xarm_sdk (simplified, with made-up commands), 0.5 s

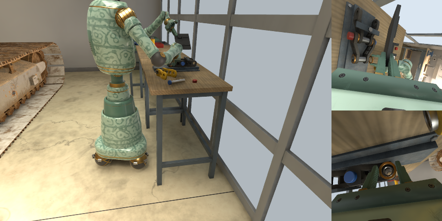R 437 -86 913, 16 70 -70, -98 22 0, 43. L 524 17 1126, 22 -69 -69, -16 -72 67, 8. Base. Camera -269 -1551 1281, 37 82 -44, 91 -41 2
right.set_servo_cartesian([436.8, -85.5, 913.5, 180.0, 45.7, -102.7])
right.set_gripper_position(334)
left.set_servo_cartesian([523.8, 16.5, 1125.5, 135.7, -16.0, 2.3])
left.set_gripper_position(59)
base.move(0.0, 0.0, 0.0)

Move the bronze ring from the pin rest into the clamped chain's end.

right.set_servo_cartesian([442.5, -68.4, 912.3, 180.3, 44.9, -103.3])
right.set_gripper_position(258)
left.set_servo_cartesian([523.1, 16.2, 1125.9, 135.4, -16.1, 2.4])
left.set_gripper_position(3)
base.move(0.0, 0.1, 0.0)
